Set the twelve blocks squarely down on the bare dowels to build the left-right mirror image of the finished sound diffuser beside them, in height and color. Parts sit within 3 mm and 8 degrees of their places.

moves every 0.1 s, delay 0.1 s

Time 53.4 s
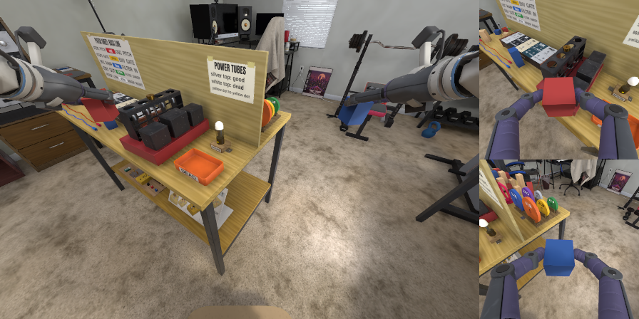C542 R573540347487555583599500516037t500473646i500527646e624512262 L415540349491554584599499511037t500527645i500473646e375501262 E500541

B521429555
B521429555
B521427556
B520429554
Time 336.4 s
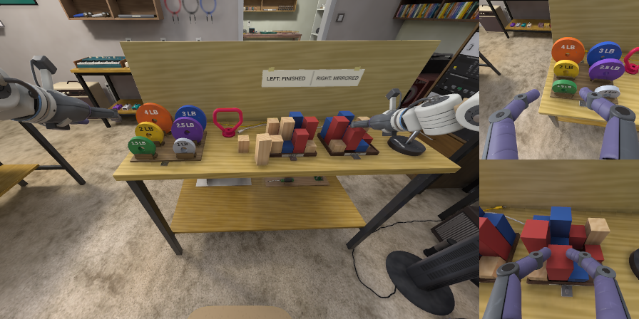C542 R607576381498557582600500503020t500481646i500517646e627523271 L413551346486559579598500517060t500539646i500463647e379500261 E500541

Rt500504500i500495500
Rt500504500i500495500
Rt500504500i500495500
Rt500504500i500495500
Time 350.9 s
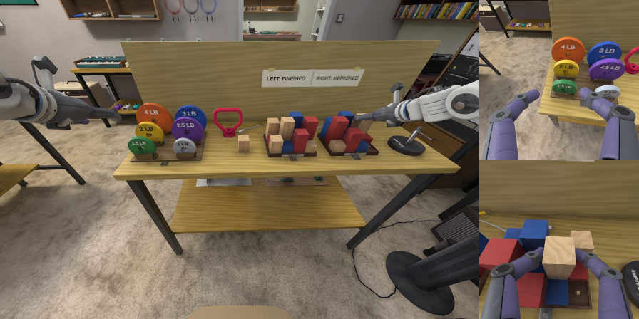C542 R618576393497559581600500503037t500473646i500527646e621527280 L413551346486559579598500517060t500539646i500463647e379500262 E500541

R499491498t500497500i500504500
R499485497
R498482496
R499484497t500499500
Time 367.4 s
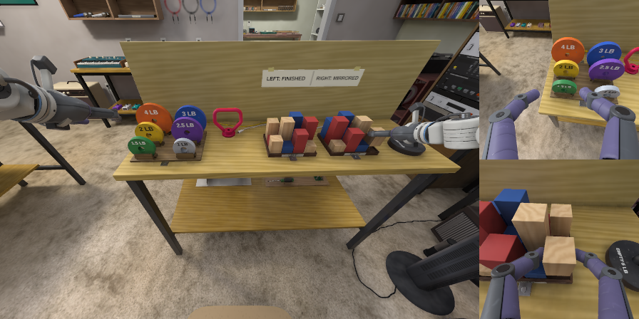C542 R629585381497555584600500503036t500474645i500526646e632535267 L413551346486559579598500517060t500539646i500463647e379500261 E500541

R499511499t500524491i500465484
R500508499
R501510498
hold
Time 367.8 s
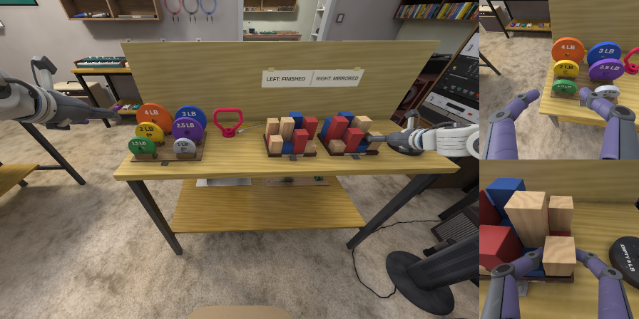C542 R630590382497554584600500503036t500474645i500526646e632537268 L413551346486559579598500517060t500539646i500463647e379500262 E500541

R501510498
hold
Rt500525490i500464484
R501509497t500520494i500472490
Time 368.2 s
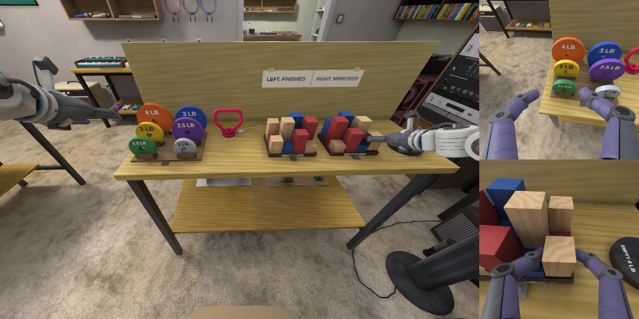C541 R630590382497553585600500503036t500474645i500526646e633538269 L413551346486559579598500517060t500539646i500463647e380501262 E500541

R500506498t500507499i500490498
R499504498t500499500i500501500
R499502498t500497500i500503500e497496503 Le500500500
R499499499t500496500i500503500
R499489498
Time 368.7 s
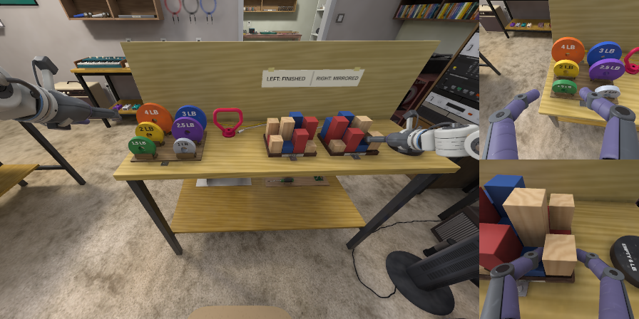C542 R629590382497554584600500503039t500473646i500528646e632537269 L413551346486559579598500517060t500539646i500463647e380501262 E500541

R499484497
R499482497
R499484498t500499500i500501500
R499489499
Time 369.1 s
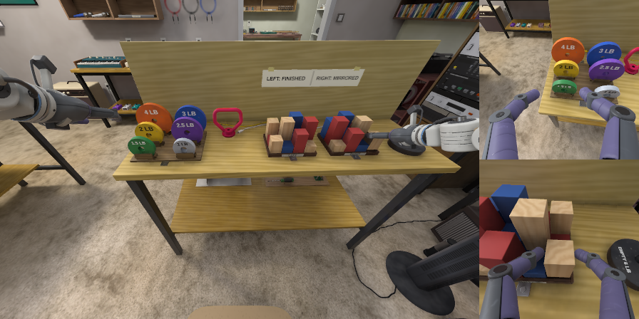C542 R629586381497555584600500503044t500469646i500530646e632534267 L413551346486559579598500517060t500539646i500463647e379500261 E500541

Rt500499500
hold
hold
Rt500504500i500496500
hold
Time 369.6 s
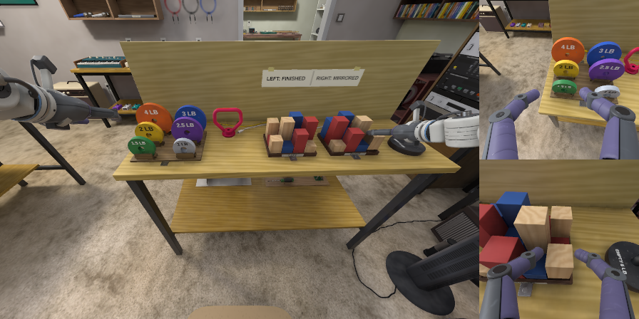C542 R629583381497555584600500503046t500468646i500531646e632533267 L413551346486559579598500517060t500539646i500463647e379500261 E500541

Rt500504500
Rt500504500i500496500
Rt500504500i500496500
Rt500504500
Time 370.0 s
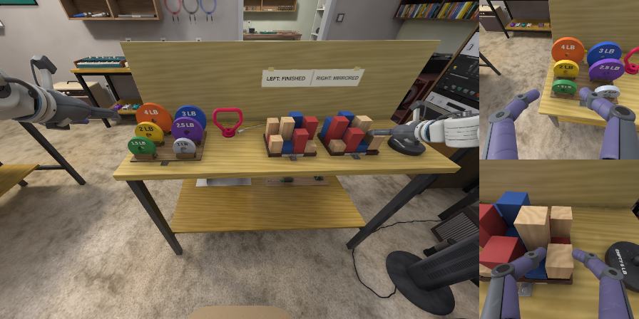C542 R629583381497555584600500503036t500474646i500526646e632533267 L413551346486559579598500517060t500539646i500463647e379500261 E500541

Rt500504500i500496500
Rt500504500
Rt500504500i500496500
Rt500504500i500496500
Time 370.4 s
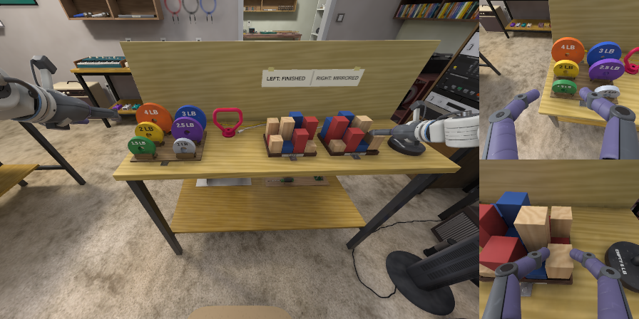C542 R629583381497555584600500503028t500479646i500523646e632533267 L413551346486559579598500517060t500539646i500463647e379500261 E500541

Rt500504500i500501500
Rt500504500i500501500
Rt500504500
Rt500503499i500494499
Rt500509496i500484495
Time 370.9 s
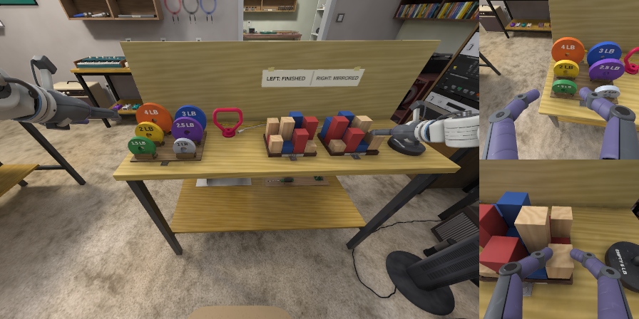C542 R629583381497555584600500503025t500483646i500524647e632533267 L413551346486559579598500517060t500539646i500463647e379500261 E500541

Rt500511495i500480493
R500500498
R500502498500501500500
R501506498t500513494i500479492
R502511497t500516493i500475490
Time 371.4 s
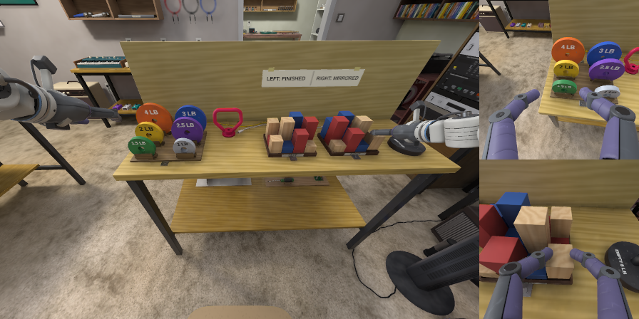C542 R629583381497555584600500503024t500483646i500524647e632533267 L413551346486559579598500517060t500539646i500463647e379500261 E500541

R502515497t500518492i500471488
R502519496t500521491i500468486
R502523497t500523489i500464483
R502525497t500526487i500461480
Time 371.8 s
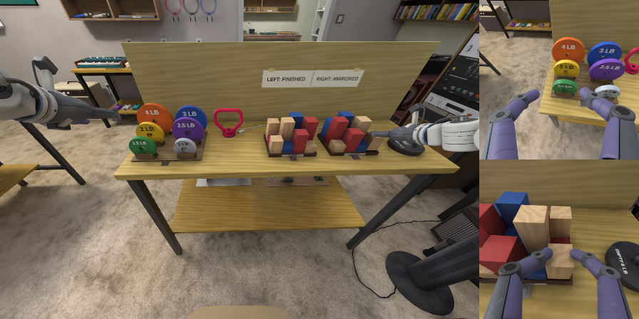C541 R630584382498553585600500502025t500483646i500524646e633535268 L413551346486559579598500517060t500539646i500463647e380501262 E500541

R502524497
hold
hold
hold
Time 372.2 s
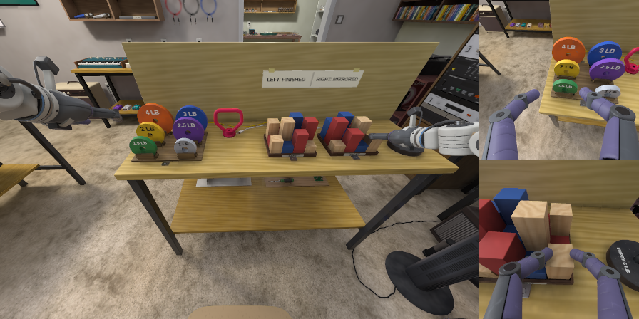C541 R630586382498552586600500502025t500483645i500524646e633536268 L413551347486559579598500517060t500539646i500463647e381501263 E500541

R502513498t500522489i500465483
R501505498t500505497i500483494
R500501499t500486500i500506499
R499498499t500479501i500515501
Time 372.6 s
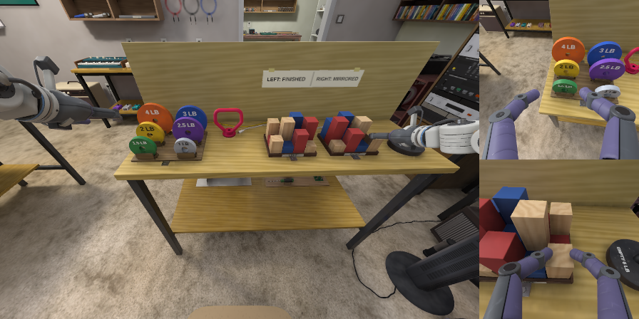C541 R630586382498553584600500502025t500482645i500523646e633535268 L413551346486559579598500517060t500539646i500463647e380500263 E500541

R498495498t500477501i500519501
R499492497t500483501i500518501
R499487492t500496500i500506500
R499482486t500502500i500499500
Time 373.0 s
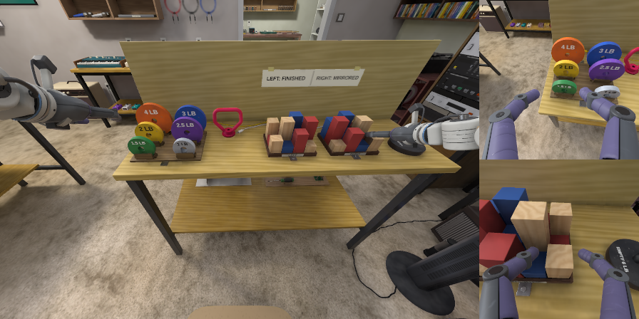C542 R629585381498555584600500502063t500459646i500539647e632534267 L413551346486559579598500517060t500539646i500463647e379500261 E500541

R501475477i500497500
R501468470
R501462466
R501460464
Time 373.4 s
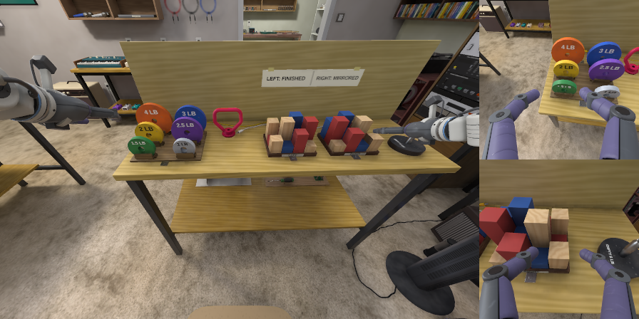C542 R630575372498555584600500502061t500461646i500539647e637532257 L413551346486559579598500517060t500539646i500463647e379500261 E500541

R501462465
R501467469
R501474477
R500481484
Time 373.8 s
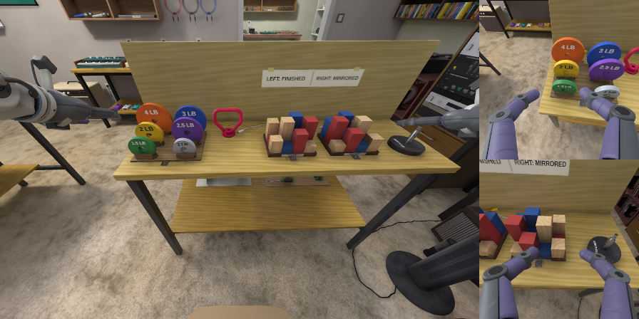C542 R630561359498554584600500502061t500461646i500539647e641532246 L413551346486559579598500517060t500539646i500463647e379500262 E500541

R499489491
hold
hold
hold
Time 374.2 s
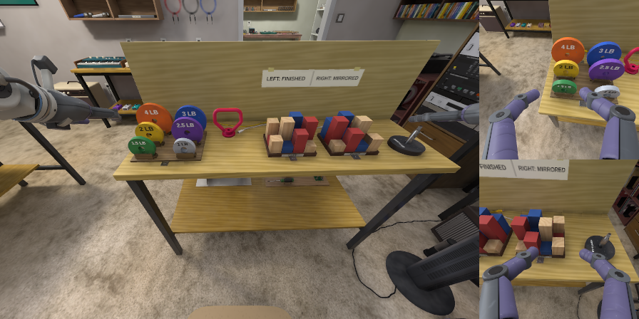C542 R631555354498555584600500502061t500461646i500538647e641532244 L413551346486559579598500517060t500539646i500463647e379500262 E500541

hold
hold
hold
hold
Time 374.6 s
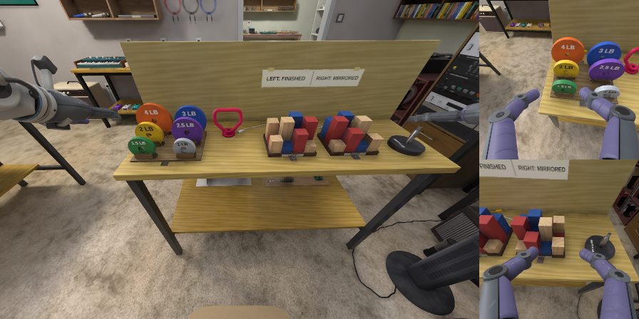C542 R631555354498555584600500502061t500461646i500538647e641531244 L413551346486559579598500517060t500539646i500463647e379500262 E500541

hold
hold
hold
hold
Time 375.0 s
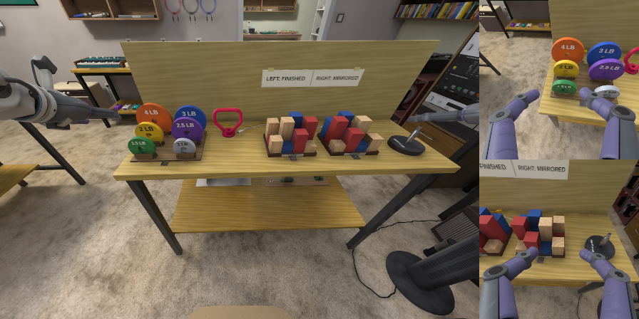C542 R631555354498555584600500502061t500461646i500538647e641531244 L413551346486559579598500517060t500539646i500463647e379500262 E500541

done
